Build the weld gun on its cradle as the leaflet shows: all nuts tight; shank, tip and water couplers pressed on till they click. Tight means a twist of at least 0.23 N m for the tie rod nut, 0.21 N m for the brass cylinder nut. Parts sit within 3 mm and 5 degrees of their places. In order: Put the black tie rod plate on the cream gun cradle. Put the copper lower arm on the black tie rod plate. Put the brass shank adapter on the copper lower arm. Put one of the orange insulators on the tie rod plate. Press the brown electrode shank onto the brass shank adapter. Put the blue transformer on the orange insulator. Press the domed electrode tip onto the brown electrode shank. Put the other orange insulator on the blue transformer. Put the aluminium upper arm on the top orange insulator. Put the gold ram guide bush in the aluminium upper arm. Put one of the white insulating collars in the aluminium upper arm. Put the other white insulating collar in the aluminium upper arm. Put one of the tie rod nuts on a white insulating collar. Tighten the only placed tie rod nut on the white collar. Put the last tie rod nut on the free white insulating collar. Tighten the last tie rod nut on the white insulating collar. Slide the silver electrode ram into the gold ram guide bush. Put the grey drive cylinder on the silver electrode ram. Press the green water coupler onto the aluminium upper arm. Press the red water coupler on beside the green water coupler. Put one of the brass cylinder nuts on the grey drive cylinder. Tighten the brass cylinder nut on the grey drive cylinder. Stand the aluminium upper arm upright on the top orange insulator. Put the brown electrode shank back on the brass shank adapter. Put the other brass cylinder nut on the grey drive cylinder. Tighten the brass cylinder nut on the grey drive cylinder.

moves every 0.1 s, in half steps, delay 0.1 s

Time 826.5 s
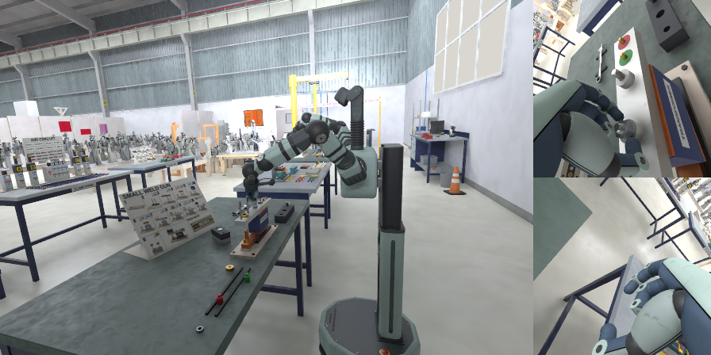C511 R533550727500600500413500549026t513513591i513566591m505537562r492534555e618513707 L483589543500600500523500403014t514479591i514442592m506464562r491466555e548509507

L501498498502400501500
L501498498502400501500
L503498499500400500500
L502498501500400500500e503462551
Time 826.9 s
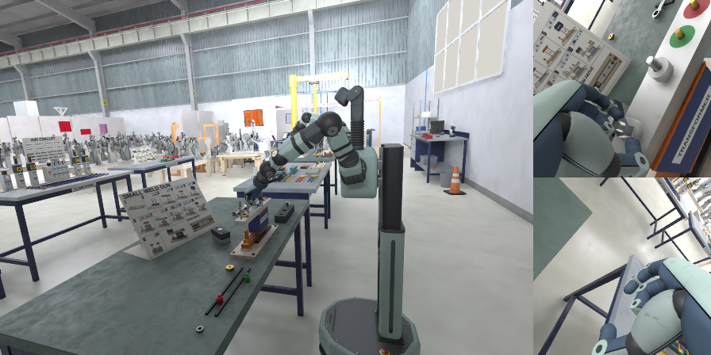C511 R533550727500600500413500549026t513513591i513566591m505537562r492534555e618513707 L483589543501600500583500445014t514479591i514442592m506464562r491466555e558503505

L502498501500398500500
L502498501500398500500
L502498501500400500500
L502500501502400501500
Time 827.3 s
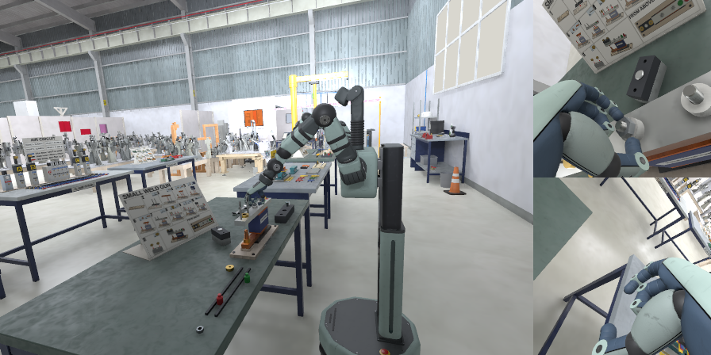C511 R533551727500600500413500549026t513513591i513566591m505537562r492534555e618513707 L483589543501600500598499518014t514479591i514442592m506464562r491466555e557494521

L503500499502404501500
L503498499502440501500
L501498498500478500500
hold
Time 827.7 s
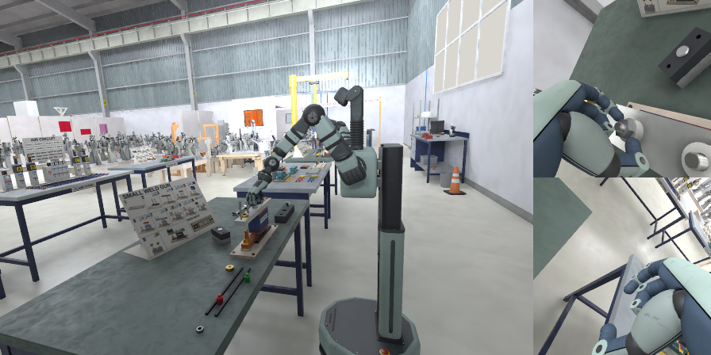C511 R533551728500600499413500549026t513513591i513566591m505537562r492534555e618513707 L483589544500600500575500566014t514479591i514442592m506464562r491466555e551493541

hold
hold
hold
L500500500500488500500t500497500i500504500
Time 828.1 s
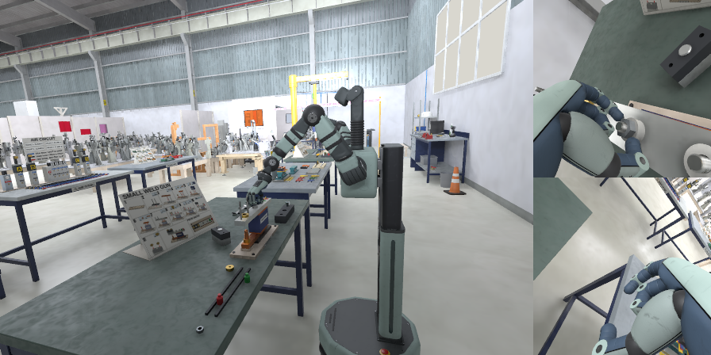C511 R533551727500600500413500549026t513513591i513566591m505537562r492534555e619513707 L483589543500600500575500567014t514479591i514442592m506464562r491466555e551494542

L501500498500478500500t500496500i501505500
L501500498500484500500i501505500
Lt500497500i501505500
L504500497t500499498i500504498
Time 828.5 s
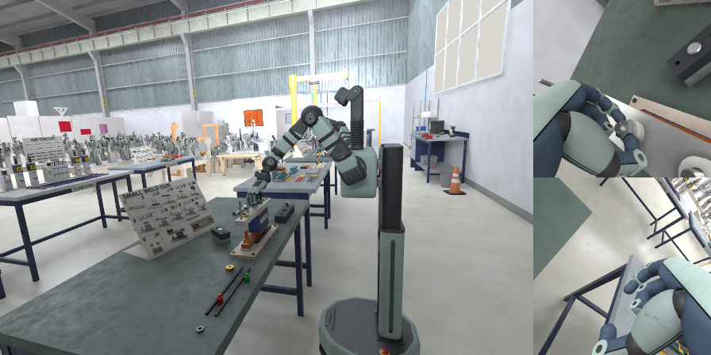C511 R533551728500600500413500549026t513513591i513566591m505537562r492534555e618513707 L483589543500600500567500574009t514476591i515446592m506464562r491466555e549494545

L504502497t501489494i502512493m500500498r500500498
Lt502486493i503514492m500500497
Lr500500497
Lt501486494i501515492m500500497
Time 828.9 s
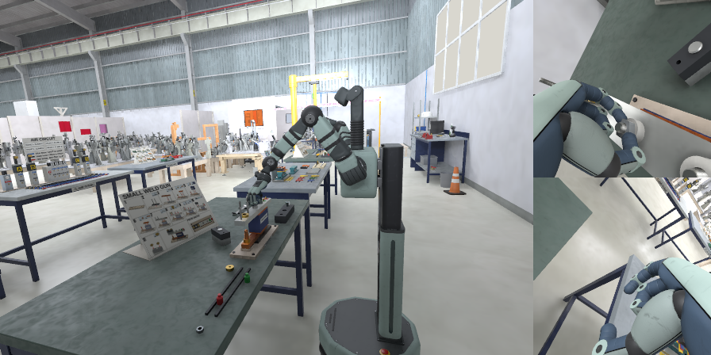C511 R533551727500600500413500549026t513513591i513566591m505537562r492534555e618513707 L483589543500600500567500574005t515474589i519449591m506464560r491466553e549494545

L500500500502502501500t502485493i498515491m500500497r500500498
L500500500502514501500t503485492i498517490r500500498
L502500496500528500500t504484492i501517490m500500498r500500498
L502500496500542500500
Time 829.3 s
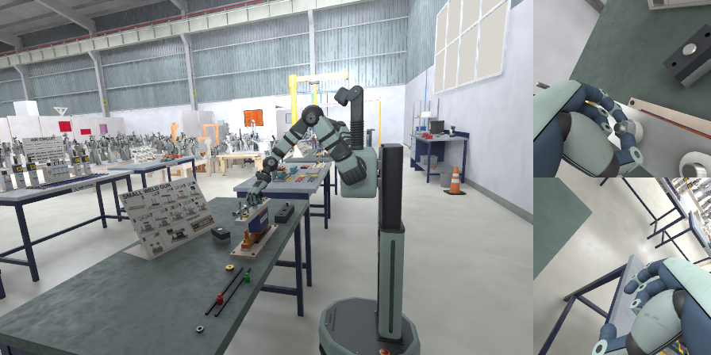C511 R533551728500600500413500549026t513513591i513566591m505537562r492534555e618513707 L483589543500600500572500569004t513473590i516449591m506464557r491466551e550494544

L505500496500554500500t504482491i503518489m500499498r500499498
L503500495499566502500
L502500496497574501500t503481489i504519487m500499498
L502500496497576501500e520518409
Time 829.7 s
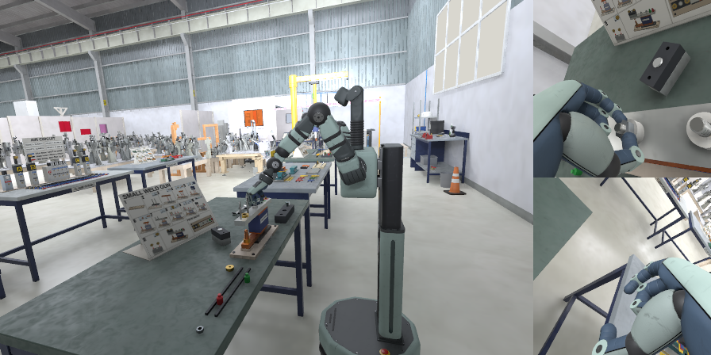C511 R533551728500600500413500549026t513513591i513566591m505537562r492534555e619513707 L483589543500600501595500532005t514473590i516449592m506463555r491465549e554493532

L502498496499578502500t504480488i504520486r500499499
L502498496499578502500
L501498498497578501500
L503498499497578501500t502479487i505521485m500500499
